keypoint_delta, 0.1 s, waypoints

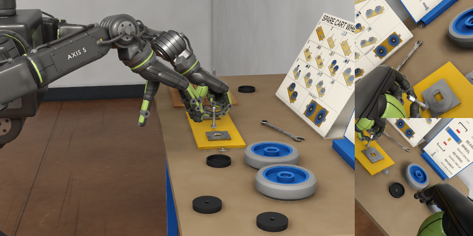R -25 380 1174, 0 100 -1, 94 0 34, 96, tips 15 -12 123, 21 106 124, 4 106 125, -13 107 122, -28 104 102. L 90 468 1440, 4 100 -3, -100 3 -6, 0, tips 18 -36 106, 19 -53 108, 7 -45 63, -10 -43 56, -22 -42 51. Base. Camera 508, -1 31 95, 100 2 0

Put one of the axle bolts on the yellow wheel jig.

R501501499 L507501478499500499499500499t501494497i501506497m500501501r500501500l501502502
